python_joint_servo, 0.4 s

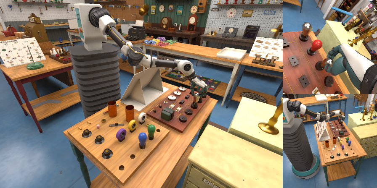R joints 22 46 52 30 -47 18, 447 -694 100, 1 -3 -100, 77 -64 3, 29, tips 15 24 124, 24 67 125, 5 70 124, -10 42 57, -22 42 51. Torso joints 445. Base. Camera -304 -1215 597, 44 73 -51, 86 -51 1
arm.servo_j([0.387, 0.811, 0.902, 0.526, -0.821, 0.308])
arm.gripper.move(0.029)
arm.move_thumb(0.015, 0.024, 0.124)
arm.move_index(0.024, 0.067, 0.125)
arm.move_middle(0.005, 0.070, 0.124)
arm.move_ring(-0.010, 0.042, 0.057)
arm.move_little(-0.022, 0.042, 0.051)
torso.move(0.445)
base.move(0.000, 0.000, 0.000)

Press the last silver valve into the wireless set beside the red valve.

arm.servo_j([0.419, 0.787, 0.826, 0.523, -0.780, 0.268])
arm.gripper.move(0.014)
arm.move_thumb(0.018, 0.057, 0.112)
arm.move_index(0.022, 0.053, 0.121)
arm.move_middle(0.005, 0.052, 0.117)
arm.move_ring(-0.010, 0.044, 0.055)
arm.move_little(-0.021, 0.041, 0.052)
